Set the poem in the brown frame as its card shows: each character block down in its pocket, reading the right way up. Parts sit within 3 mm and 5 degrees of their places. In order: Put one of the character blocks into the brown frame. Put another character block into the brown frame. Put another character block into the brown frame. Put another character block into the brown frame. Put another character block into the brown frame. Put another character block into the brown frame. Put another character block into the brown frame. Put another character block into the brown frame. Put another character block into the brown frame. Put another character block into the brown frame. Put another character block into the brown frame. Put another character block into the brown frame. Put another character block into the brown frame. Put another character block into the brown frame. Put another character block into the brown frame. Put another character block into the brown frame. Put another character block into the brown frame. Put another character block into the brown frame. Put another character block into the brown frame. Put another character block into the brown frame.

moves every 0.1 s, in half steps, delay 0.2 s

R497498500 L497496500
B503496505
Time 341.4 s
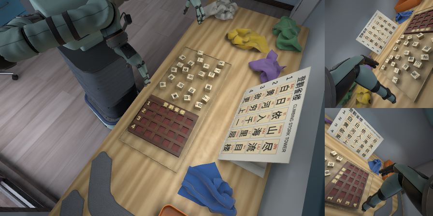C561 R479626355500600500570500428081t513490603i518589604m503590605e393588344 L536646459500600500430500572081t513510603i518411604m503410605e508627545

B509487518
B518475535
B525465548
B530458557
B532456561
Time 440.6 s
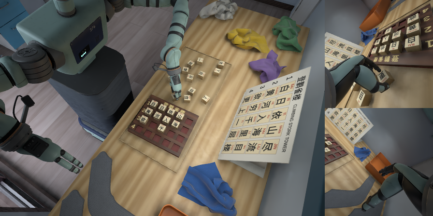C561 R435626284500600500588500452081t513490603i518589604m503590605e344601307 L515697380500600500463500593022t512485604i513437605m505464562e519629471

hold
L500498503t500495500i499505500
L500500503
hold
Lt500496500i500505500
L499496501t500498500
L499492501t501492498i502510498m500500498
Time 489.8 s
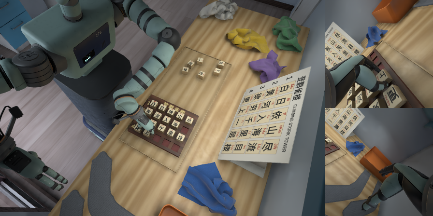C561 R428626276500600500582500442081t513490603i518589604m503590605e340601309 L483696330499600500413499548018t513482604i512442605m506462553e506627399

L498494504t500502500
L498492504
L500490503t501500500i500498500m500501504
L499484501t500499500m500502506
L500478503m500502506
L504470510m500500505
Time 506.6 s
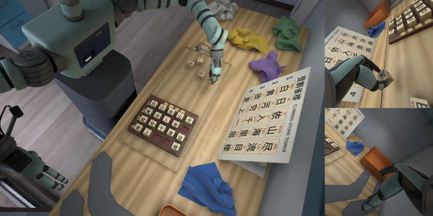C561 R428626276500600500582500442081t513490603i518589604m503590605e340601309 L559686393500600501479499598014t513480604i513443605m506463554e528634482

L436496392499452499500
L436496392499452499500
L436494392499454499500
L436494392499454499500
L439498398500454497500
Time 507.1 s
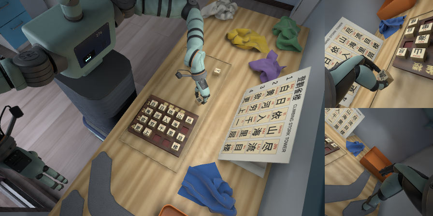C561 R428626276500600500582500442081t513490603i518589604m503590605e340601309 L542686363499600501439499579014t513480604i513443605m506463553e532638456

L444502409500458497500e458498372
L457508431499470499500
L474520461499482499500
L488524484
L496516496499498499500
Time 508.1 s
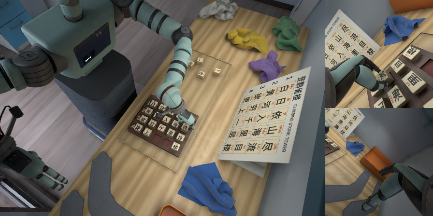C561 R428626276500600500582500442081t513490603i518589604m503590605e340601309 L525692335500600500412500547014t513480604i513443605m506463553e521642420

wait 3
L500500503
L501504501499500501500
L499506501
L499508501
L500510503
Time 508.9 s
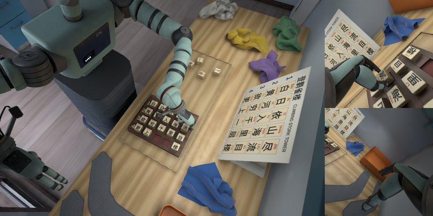C561 R428626276500600500582500442081t513490603i518589604m503590605e340601309 L525693335499600500412500548014t513480604i513443605m506463553e521642420

L500510503
hold
hold
L500498503
hold
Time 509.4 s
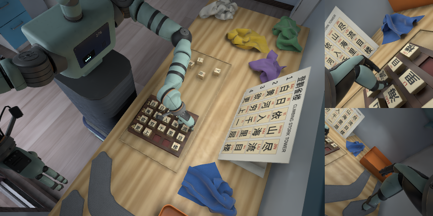C561 R428626276500600500582500442081t513490603i518589604m503590605e340601309 L525696335499600500412499548014t513480604i513443605m506463553e521644420

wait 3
L499498501
hold
hold
Lt501487497i502512497
Lt500496499i500504499
L500496503t500501500i500499500
Lt500501500i500499500
Lt500502500i500498500
L500496503t500502500i500498500
L500492503t500502500i500498500
L500488503i500499500
L500484503m500501503
L498478504500502500500i500499500m500501506
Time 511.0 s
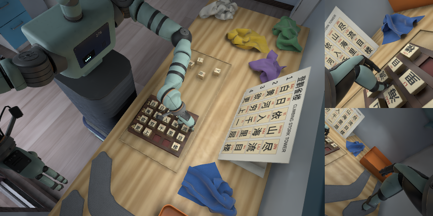C561 R428626276500600500582500442081t513490603i518589604m503590605e340601309 L526695335499600500412499548019t512483605i512439605m506463553e521644420

L500470511500504500500m500501506
L504464524500508500500m500500505
L514474553500520500500m500499504
L522488584500532500500
L527496607500540500500
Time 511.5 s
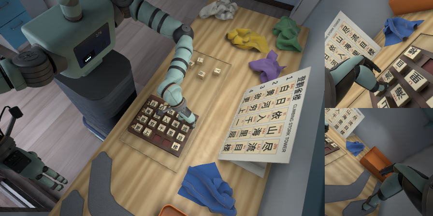C561 R428626275500600500582500442081t513490603i518589604m503590605e340601309 L526689337499600500414500550020t512484605i512438605m506464560e523641423

L529498618501546501500e530488639
L531498623501548501500
L531498623501548501500
L532498621501548501500
L532498621501548501500
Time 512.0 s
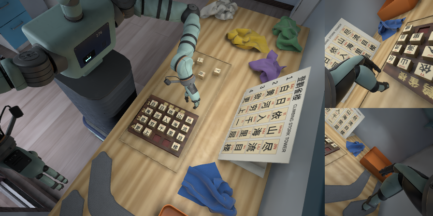C561 R428626276500600500582500442081t513490603i518589604m503590605e340601309 L533688365500600500439500579021t512484605i512438605m506463562e532638457

L531498623500548500500
L531498623500548500500
L532500624501548501500
L533500623501546501500
L532498621501546501500
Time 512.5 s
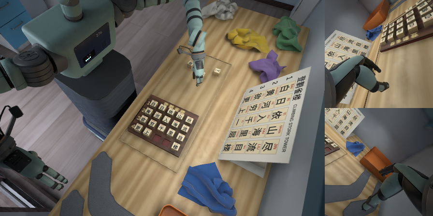C561 R428626276500600500582500442081t513490603i518589604m503590605e340601309 L542688398500600500480500598021t512484605i512438605m506463562e524628491

L532498618499548501500
L530502610499544501500
L524506595500538500500
L515506565501526501500
L508504534501514501500
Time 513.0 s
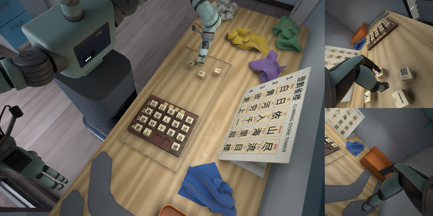C561 R428626276500600500582500442081t513490603i518589604m503590605e340601309 L550688429500600499523500597021t512484605i512438605m506463562e515621505

L502502514
hold
hold
hold
hold
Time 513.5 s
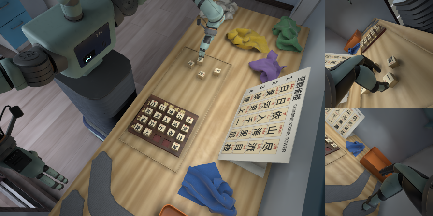C561 R428626276500600500582500442081t513490603i518589604m503590605e340601309 L553690439500600500535500593021t512484605i512438605m506463562e514621506

hold
hold
L497496500
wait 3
L497506500t500502500i500498500
L497516500
L499524501
L499528501
L499522501
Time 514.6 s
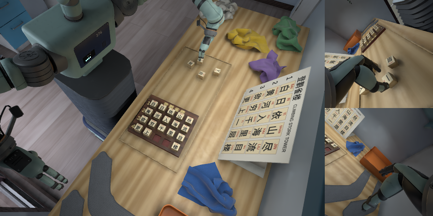C561 R428626276500600500582500442081t513490603i518589604m503590605e340601309 L553692439500600500535500593022t512485605i512437605m506463562e514622506

L497514500
hold
L499500501
hold
hold
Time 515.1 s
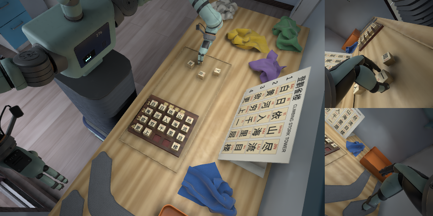C561 R428626276500600500582500442081t513490603i518589604m503590605e340601309 L552697438500600500535500594023t512485605i512436605m506463562e515626505

Lt500496500i500503500
L499498501t500494500i500505500
hold
Lt500495500i500505500
L497496500t501500500i500505500
L497492500t501495499i501505499
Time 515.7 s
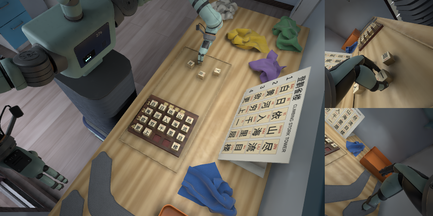C561 R428626276500600500582500442081t513490603i518589604m503590605e340601309 L553698439500600500535500594017t512481605i512440605m506463562e515626505

L499484499500498500500t502488497i502511497m500500497
L496474493500496500500t501482495i502514496
L482458470500488500500i502514496
L469444444500480500500i502515496m500500497
L454454417500470500500
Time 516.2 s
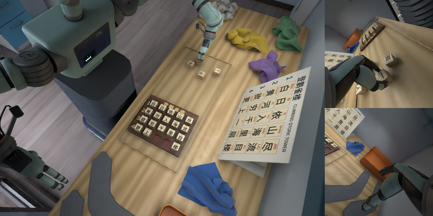C561 R428626276500600500582500442081t513490603i518589604m503590605e340601309 L552694437500600500533500594014t513479604i513442605m506463560e515624506

L441474394500460500500m500500497e518494478
L437488384500458500500
L435494379499458499500t502484496m500500498
L434498378497456500500
L434496378497456500500m500500498
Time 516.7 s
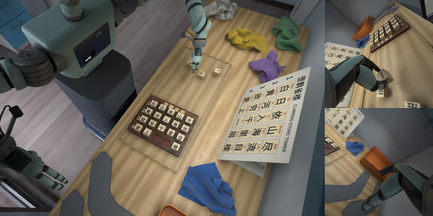C561 R428626276500600500582500442081t513490603i518589604m503590605e340601309 L538686410500600502500498600014t512479604i513442605m506463556e518621501

L435496379499456499500
L437496378497454497500
L437496378497454497500m500499498
L435496379499456499500
L435496379499456499500
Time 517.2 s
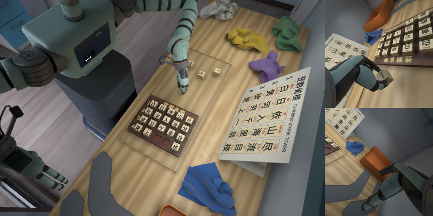C561 R428626276500600500582500442081t513490603i518589604m503590605e340601309 L521686377499600501459499591014t513479604i513442605m506463554e530634474

L434498381499456499500
L434498381500456497500
L435498382500456497500
L441500394499460499500
L447506409499466499500
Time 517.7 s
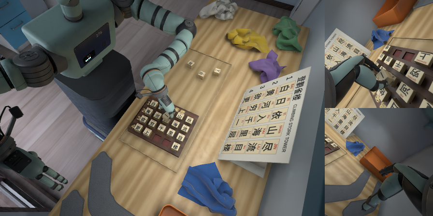C561 R428626276500600500582500442081t513490603i518589604m503590605e340601309 L503686343499600500425499566014t513479604i513442605m506462552e526640428

L463516441499476499500
L481526471499488499500
L495524491
L499514501
L498504504500500500500
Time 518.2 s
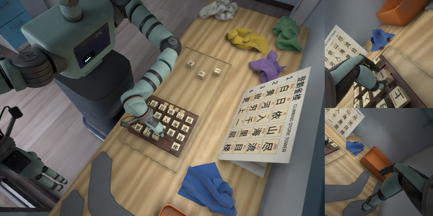C561 R428626275500600500582500442081t513490603i518589604m503590605e340601309 L493691325500600500412500547014t513479604i513442605m506462552e508641403

hold
hold
hold
L500498503
hold
hold
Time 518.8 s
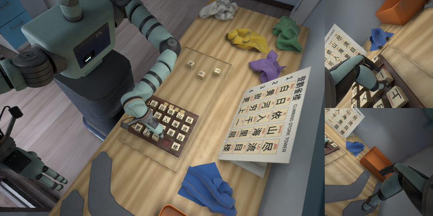C561 R428626276500600500582500442081t513490603i518589604m503590605e340601309 L493692325500600500412500547014t513479604i513442605m506462552e508642403

hold
hold
hold
L500496503
hold
L501494504
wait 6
L498502504499498499500
L498506504500496497500
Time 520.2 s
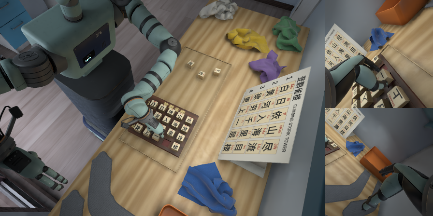C561 R428626276500600500582500442081t513490603i518589604m503590605e340601309 L494692325500600500412500547014t513479604i513442605m506462552e508642403

L497506503
L497508503
L500510503e497502497
L500510503e497502497
L500504503t503484496e496502498
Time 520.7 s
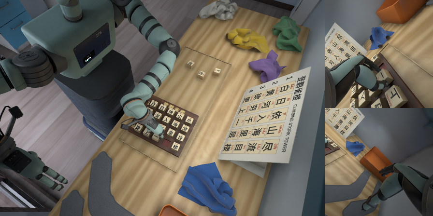C561 R428626276500600500582500442081t513490603i518589604m503590605e340601309 L493694325501600500411501546014t513479604i513442605m506462552e507643402

hold
hold
hold
Lt501488497i501512497
L500496503t500496499i500504499
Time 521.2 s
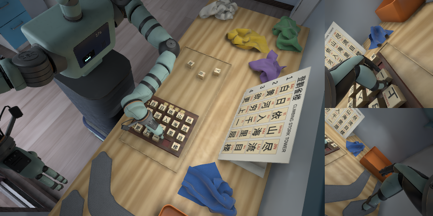C561 R428626276500600500582500442081t513490603i518589604m503590605e340601309 L493696325501600500411501546014t514479604i513442605m506462552e507643402

Lt500501500i500499500
L501496501t500501500i500499500
Lt500502500i500498500
L500494503t500502500i500498500
L500492503
L500490503
L497484503
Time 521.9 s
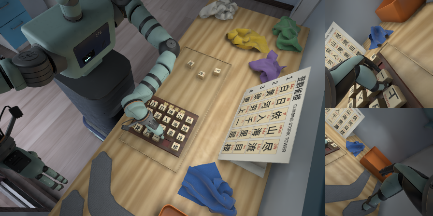C561 R428626276500600500582500442081t513490603i518589604m503590605e340601309 L494696325501600500411501546019t513482604i513439605m506462552e507643402

L498476504
L503468511499504499500t500501500m500501503
L509464524500510500500m500502506
L523474556500524500500m500502506
L536488587500540500500m500501506
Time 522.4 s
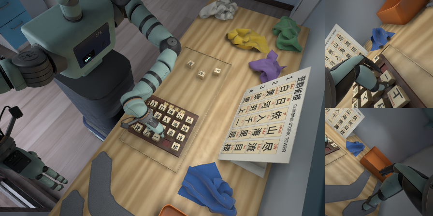C561 R428626275500600500582500442081t513490603i518589604m503590605e340601309 L494691326502600500412501547020t513483604i513438605m506462553e508641403

L546496610501550501500m499500504
L553498623501556501500m499499503
L552498627501558501500
L552498627501560501500
L550498626501560501500m500500501
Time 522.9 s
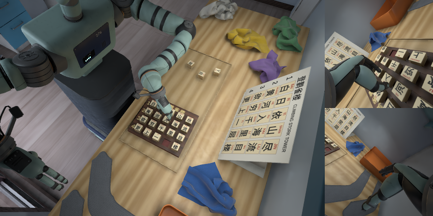C561 R428626276500600500582500442081t513490603i518589604m503590605e340601309 L504688349501600499436502577020t513484604i513438605m505464561e527641433

L552500627503560500500
L552500627504560502500
L552498627503560503500
L553498626500558503500
L556498626501558501500
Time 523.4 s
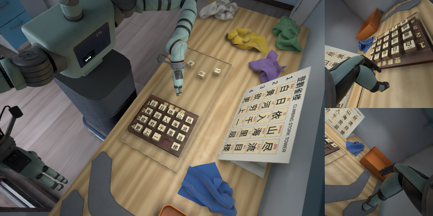C561 R428626276500600500582500442081t513490603i518589604m503590605e340601309 L518688384501600500487500599020t513484604i513438605m505464562e529632478

L556498623501558501500
L553498620500558503500
L548502612499554501500
L541506599500548500500
L526506569501532501500
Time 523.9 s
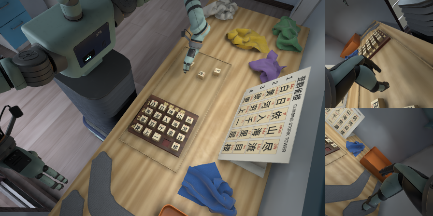C561 R428626276500600500582500442081t513490603i518589604m503590605e340601309 L533688418501600500541500591020t513484604i513438605m505464562e518621501

L515504536501516501500
L505502514
L500498506503502500500
hold
hold
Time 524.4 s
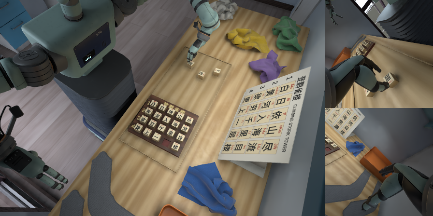C561 R428626276500600500582500442081t513490603i518589604m503590605e340601309 L539690433500600499563501578020t513484604i513438605m505464562e516621504

hold
hold
L499498499
L499500499
hold
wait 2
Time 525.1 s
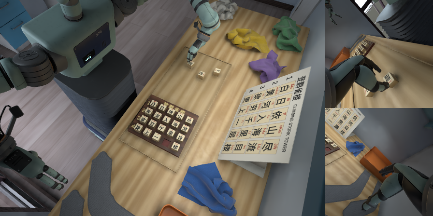C561 R428626276500600500582500442081t513490603i518589604m503590605e340601309 L539690433500600500564500577020t513484604i513438605m505464562e516621504

L497506500t500502500i500498500
L497516500
L499524501
L499528501
L499522501e504510496
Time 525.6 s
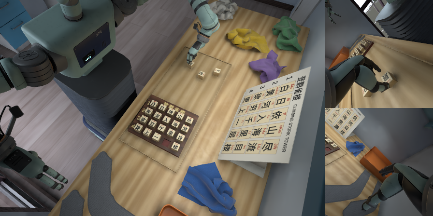C561 R428626276500600500582500442081t513490603i518589604m503590605e340601309 L539693433500600500564500577022t513485604i513436605m505464562e516622503

L499512501e503504497
L499504501e501504499
Le500502500
hold
L497498500
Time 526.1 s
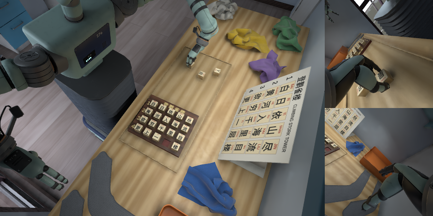C561 R428626276500600500582500442081t513490603i518589604m503590605e340601309 L539698433500600500563500577023t513485604i513436605m505464562e517624503

Lt500497500i500503500
L499498501t500494500i500505500
L499500501
Lt500495500i500505500
Lt500501500i500505500
